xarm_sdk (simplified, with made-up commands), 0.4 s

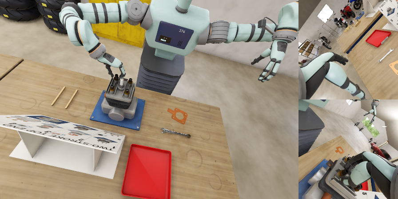R 452 -226 228, 1 11 -99, 5 99 12, 22, tips 13 22 104, 20 57 105, 5 56 105. L 391 329 397, 0 0 -100, -100 0 0, 81, tips 13 10 103, 18 -89 104, 3 -90 105. Base. Camera 868 -106 665, -60 8 -79, -14 97 20
right.set_servo_cartesian([451.6, -226.5, 227.9, 173.4, -0.1, 177.0])
right.set_gripper_position(234)
right.move_thumb(13.0, 21.8, 104.0)
right.move_index(19.6, 56.8, 104.9)
right.move_middle(5.5, 56.4, 105.1)
left.set_servo_cartesian([391.2, 328.5, 397.1, 179.9, -0.1, -90.0])
left.set_gripper_position(850)
left.move_thumb(12.7, 10.3, 103.3)
left.move_index(17.8, -89.0, 104.3)
left.move_middle(3.4, -89.5, 105.2)
base.move(0.0, 0.0, 0.0)

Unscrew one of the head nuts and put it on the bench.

right.set_servo_cartesian([449.7, -226.1, 229.5, 167.9, 0.2, 143.4])
right.set_gripper_position(236)
right.move_thumb(13.1, 21.6, 104.0)
right.move_index(19.6, 57.6, 105.4)
right.move_middle(5.4, 56.8, 105.1)
left.set_servo_cartesian([390.5, 328.5, 397.3, 179.8, 0.1, -90.0])
base.move(0.0, 0.1, 0.0)
